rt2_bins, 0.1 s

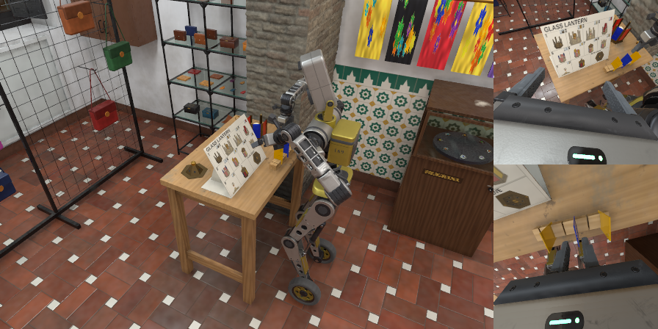R 294 -142 175, 1 0 -100, -9 -100 0, 24. L 205 335 406, 66 -41 -63, -58 -81 -9, 110. Base. Camera -295 1506 1223, 36 -72 -59, -89 -45 -1

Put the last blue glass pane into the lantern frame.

0 127 128 125 128 128 128 200 128 128 128 128 128 128 0 128 128 128
